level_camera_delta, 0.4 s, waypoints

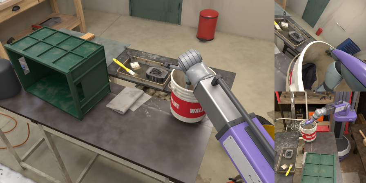R 197 672 785, 0 100 0, 44 0 90, 93, tips 12 -24 115, 21 131 98, 4 133 102, -12 133 99, -32 124 76. Camera 856, -3 66 75, 100 4 0

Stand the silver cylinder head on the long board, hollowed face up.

R500499500499501500500t510465461i508513486m496515489r493513485l500500500
